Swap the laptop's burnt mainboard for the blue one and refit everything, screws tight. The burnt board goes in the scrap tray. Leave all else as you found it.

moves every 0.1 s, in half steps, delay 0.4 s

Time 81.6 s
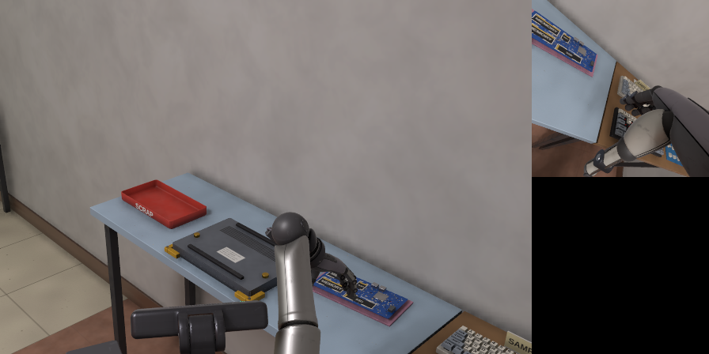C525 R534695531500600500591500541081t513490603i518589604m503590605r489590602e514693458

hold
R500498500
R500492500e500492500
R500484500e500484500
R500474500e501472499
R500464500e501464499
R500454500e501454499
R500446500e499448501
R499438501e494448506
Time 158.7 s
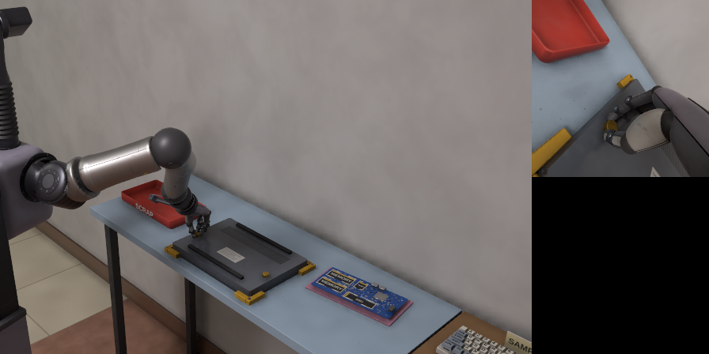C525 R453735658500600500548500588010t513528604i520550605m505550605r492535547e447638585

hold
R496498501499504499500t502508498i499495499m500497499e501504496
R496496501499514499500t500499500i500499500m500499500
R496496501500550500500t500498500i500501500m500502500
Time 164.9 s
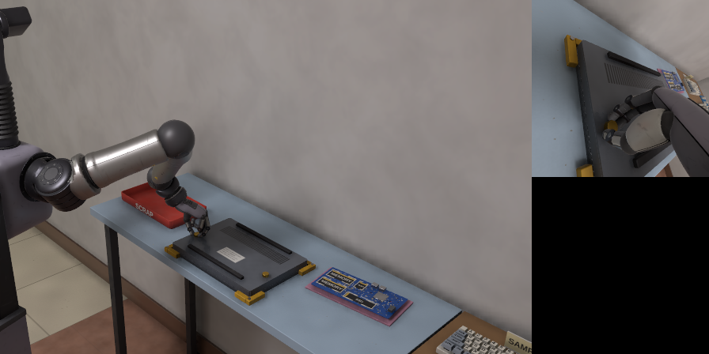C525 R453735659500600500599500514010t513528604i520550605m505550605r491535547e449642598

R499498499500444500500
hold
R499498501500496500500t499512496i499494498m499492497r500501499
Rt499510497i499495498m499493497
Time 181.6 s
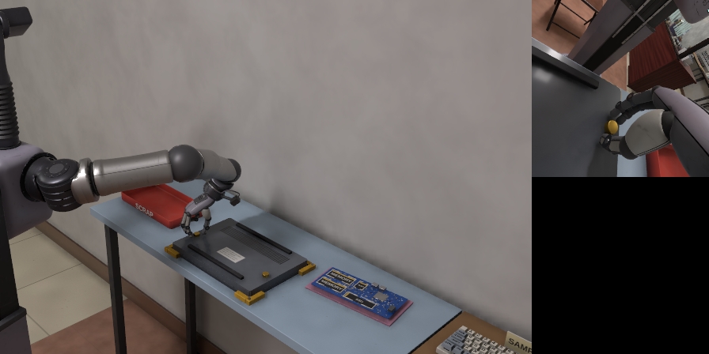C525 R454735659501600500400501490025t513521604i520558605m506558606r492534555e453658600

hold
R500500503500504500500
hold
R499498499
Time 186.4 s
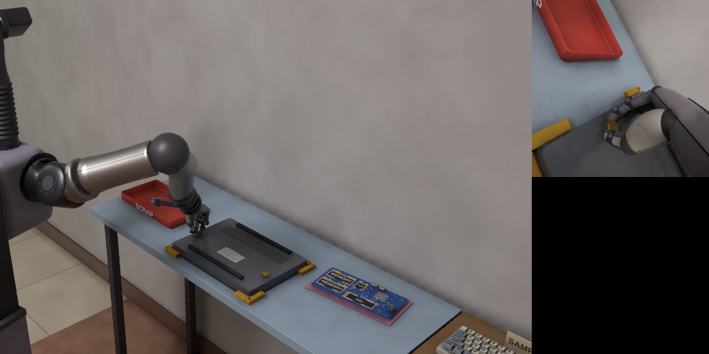C525 R453734658500600500540500592010t512527604i521550606m505551605r491536547e447640581

Rt500489501i500513500m500511500r500499504
Rt500491501m500509500r501498505
Ri499508500r501498506
Ri499502500r500499505
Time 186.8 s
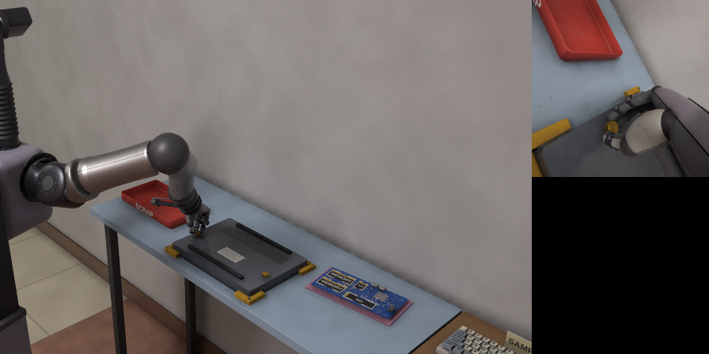C525 R453734658500600500540500591017t512524604i520554606m505555605r491536547e447640581

hold
Rr500500502
hold
R499496501
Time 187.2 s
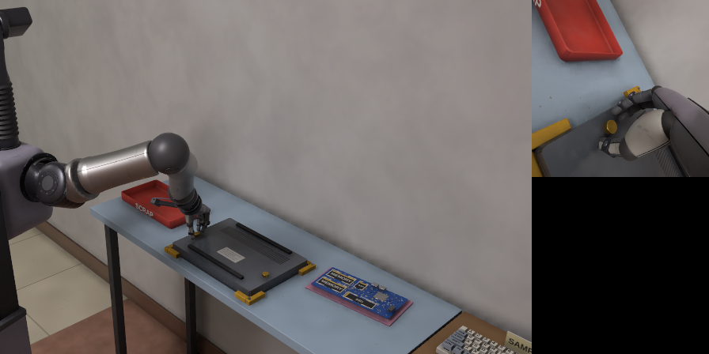C525 R453734658500600500540500591036t512516605i520564606m505563605r492534553e447640581

R499490501
R499472499500502500500
R500458497500510500500
R503460489499532501500e486476486
R506474480497558503500e497502477
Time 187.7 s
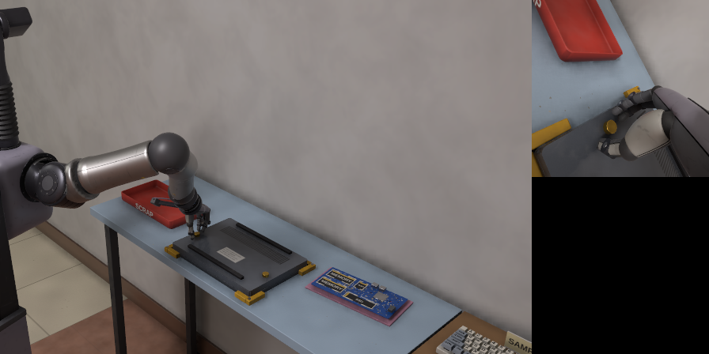C525 R453734658500600500540500591036t512515605i520564606m505563605r492534555e447640581

R509490472496580504500
R512498469496592504500
R513500468496598504500
R512498466496600504500e511512523
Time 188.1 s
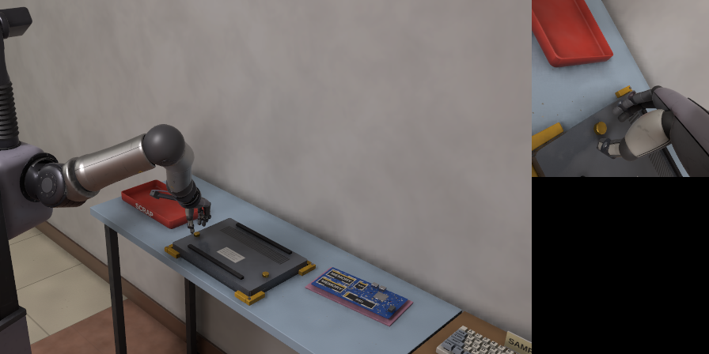C525 R454728657499600500553501585036t512515605i520564606m505564605r492534555e445636579

R513498465496600504500
R513500465499600504500
R513500465499600504500
R513500465501600504500
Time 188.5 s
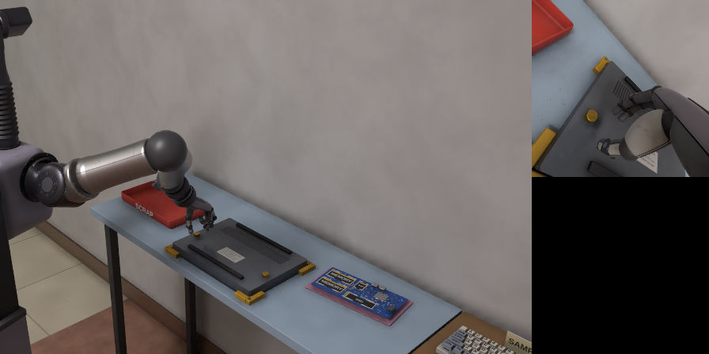C525 R456728651495600499589505545036t512515605i520564606m505564605r492534555e447639581

R513498465501600504500
R512498463503600506500
R512498463503600506500
R512500463503600506500
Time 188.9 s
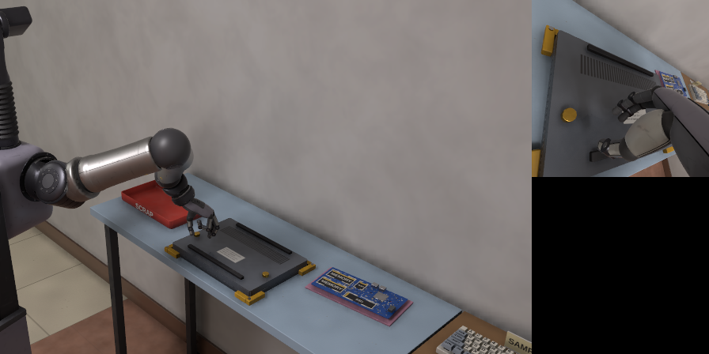C525 R458728645492600502599508489036t512515605i520564606m505564605r492534555e448639586

R510500465501600504500
R510500465503600503500
R510500465504600501500e507522484
R510500465504600501500
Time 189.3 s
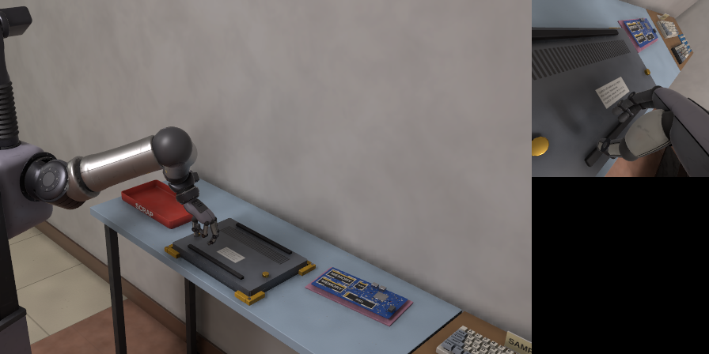C525 R461728640492599508576512437036t512515605i520564606m505564605r492534555e448640589

R512500463506600500500
R510498465506598500500
R510498465507598499500
R509500466507598499500
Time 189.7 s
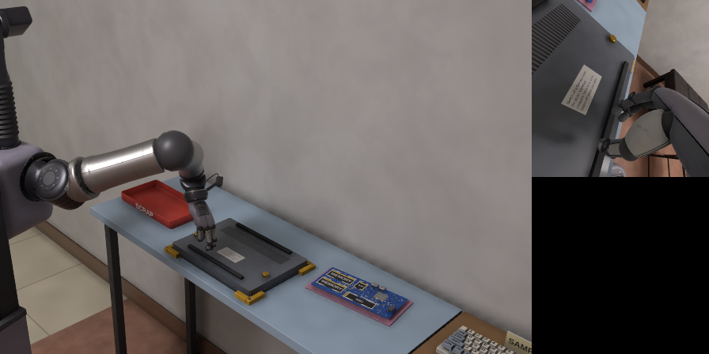C525 R463728634497599514529514405036t512515605i520564606m505564605r492534555e449643587

R510500468504594499500
R507500470504586499500
R504500476503570500500
R503500483503554500500
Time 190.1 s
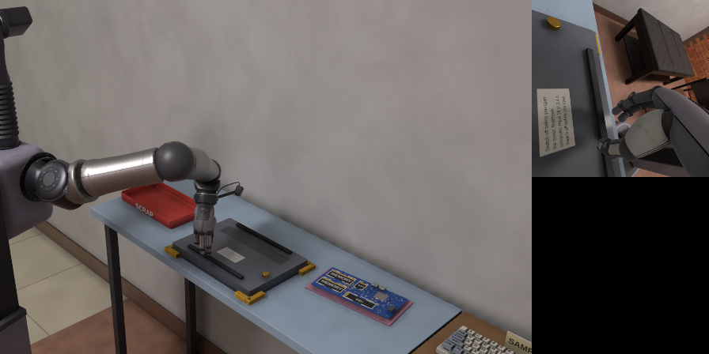C525 R465728628506598517474518405036t512515605i520564606m505564605r492534555e450647581

R501498490501532499500
hold
hold
hold
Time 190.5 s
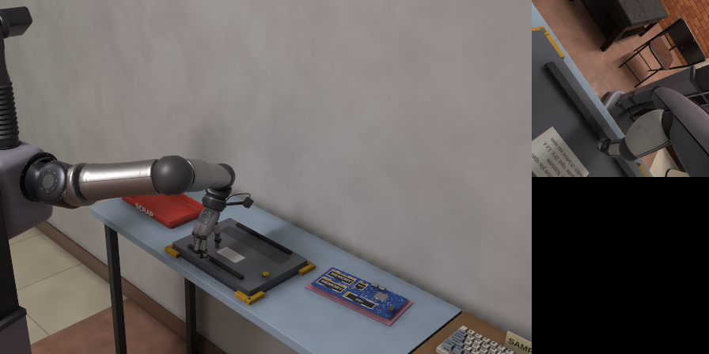C525 R467729623513598515436520426036t512515605i520564606m505564605r492534555e449652574

R499500501500500500500
hold
hold
hold
R499514499
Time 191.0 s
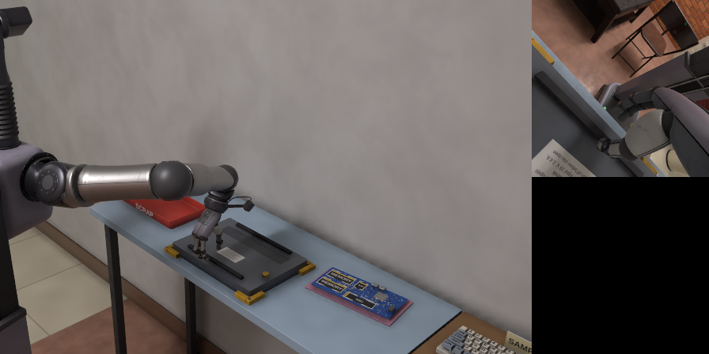C525 R467729623515598515431521431036t512515605i520564606m505564605r492534555e449653572

R499530499
R500538500
R499536501
R499528501
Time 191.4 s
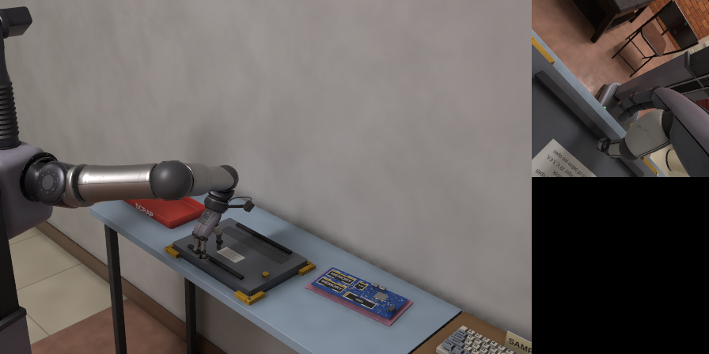C525 R467729623515598515431521431036t512515605i520564606m505564605r492534555e449653573

R499524501
hold
hold
R497502500
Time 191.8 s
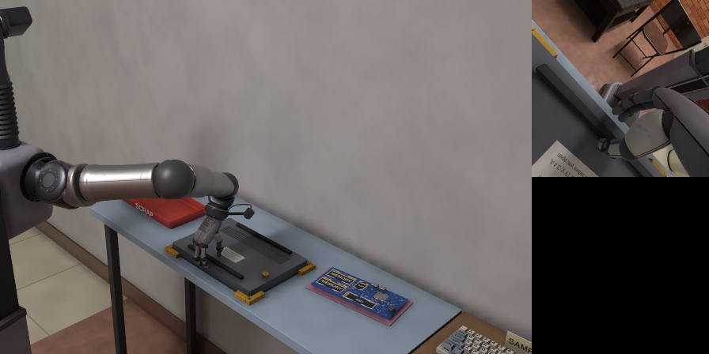C525 R467735623515598514431521431036t512515605i520564606m505564605r492534555e450653575

hold
hold
R500498500t500506500i500494500m500495500
R500496500
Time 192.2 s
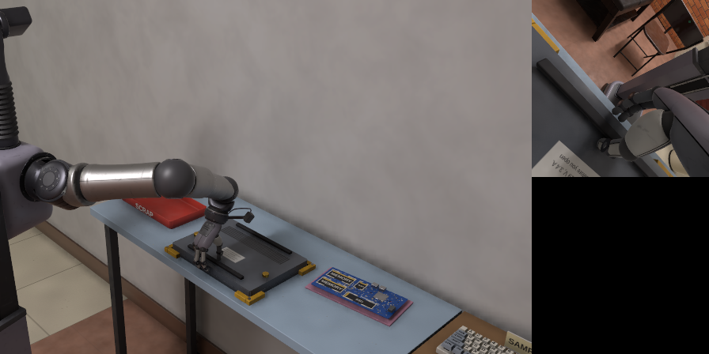C525 R467737623515598515431521431036t512515605i520564606m505564605r492534555e450653576

Ri500493500m500495500
Rt500506500m500495500
R497498500t500506500i500499500m500499500
Rt500503499i500496499m500499499
Rt501509497i500493498m500496498r500500499
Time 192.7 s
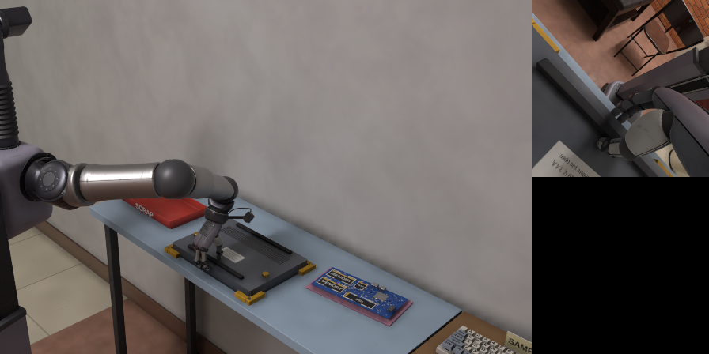C525 R467737623515598515431521431029t512518605i520559606m505560605r492534555e450654576

Rt501515495i499490497m500492497r500500498
Rt502519495i499489497m500491497
Rr500500498
Rr500500498
Rr500500498
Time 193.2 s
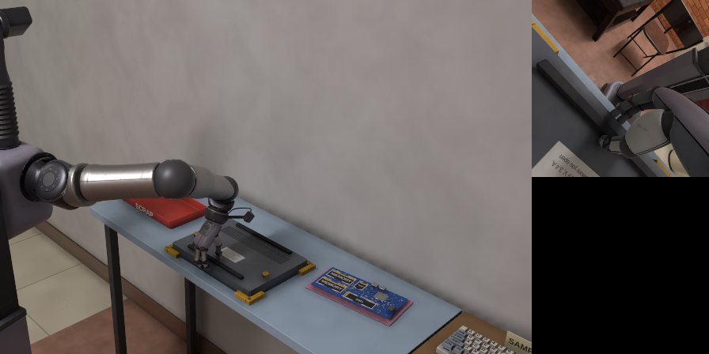C525 R467737623515598515431521431024t513520604i520557606m505557605r492534554e450654576

Rr500500498
hold
Rr500500498
hold
R499496501
R499494501499500501500r500501498
R499490501
R500488503499500501500
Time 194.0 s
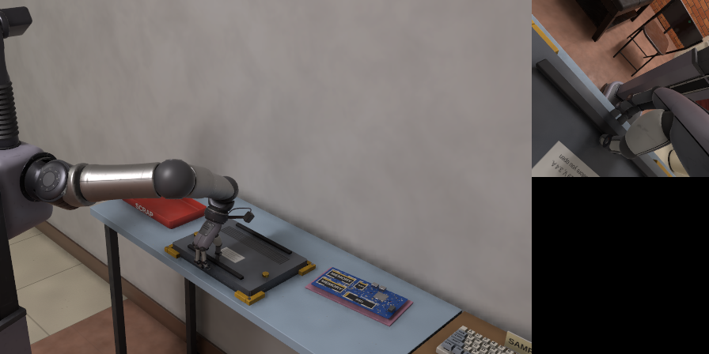C525 R467737623515598515431521431024t513521605i520557606m505557605r492534549e450653576

R500486503499500501500
R499486501497500503500r500501499
R499486501497500503500
R499486501497500503500
hold
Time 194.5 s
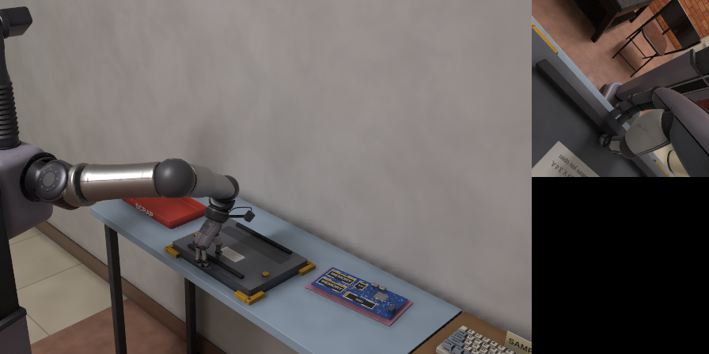C525 R467735623514598514431519431024t513521605i520557606m505557605r492535548e450653576

R499492501499500501500
hold
hold
hold
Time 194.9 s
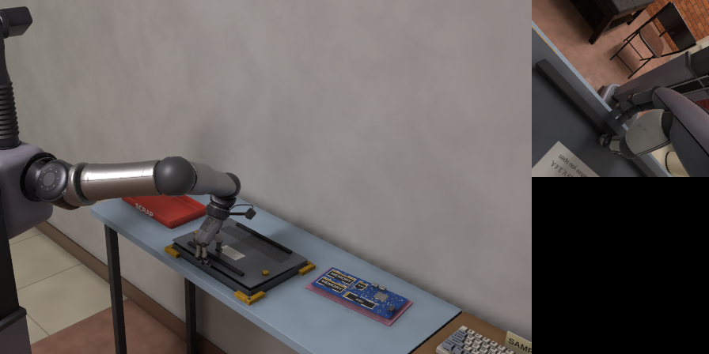C525 R467734623512599512430517430024t513520605i520557606m505557605r492536547e450652577

R496496499501500499500t503527490i498485495m499489496
R494496497t504535484i497481493m499485493
Ri497480493m499484494
Rt504536483i497480493r500501500
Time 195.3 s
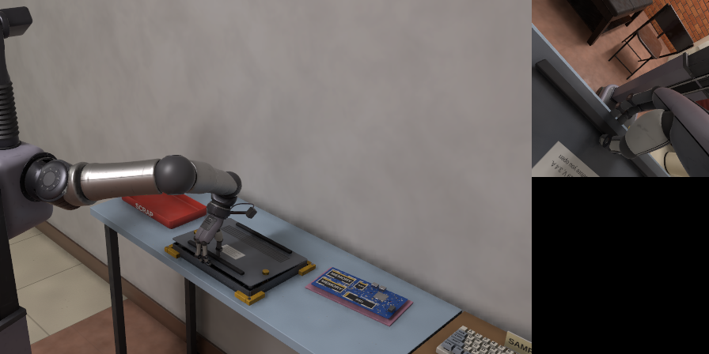C525 R467733623511599511430516430024t513520605i520557606m505557605r492536547e450652578

hold
hold
hold
Rm500484493r500496502
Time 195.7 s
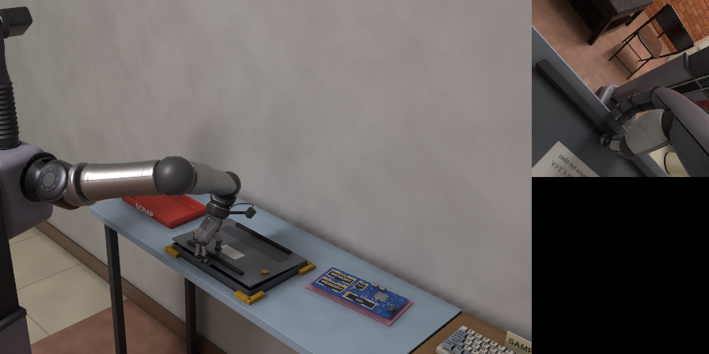C525 R467733623511599511430516430023t513521605i520556605m505557605r492536547e450652577

hold
hold
Rr500498501
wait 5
R499496499504500496500
R497494497507500493500
R496494499509500492500
R496492499507498490500
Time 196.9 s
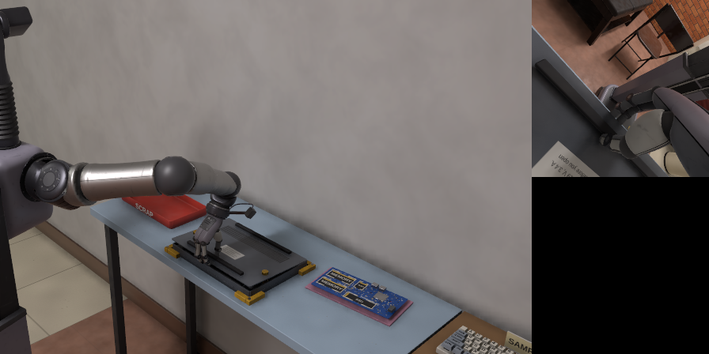C525 R467733623511599511430516430023t513521605i521556605m506557605r492531549e450652577

R496492501506498492500
R496490501506500494500
R497488500504500496500
R497488500
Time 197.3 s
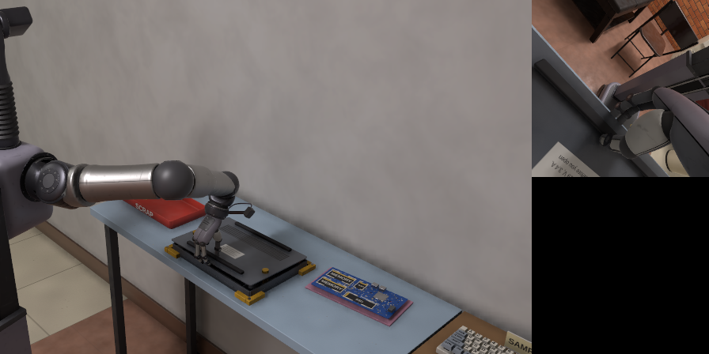C525 R467733622515598515431521431023t513521605i521556605m506557605r492531549e450654573

R499490501
R499494501
hold
hold
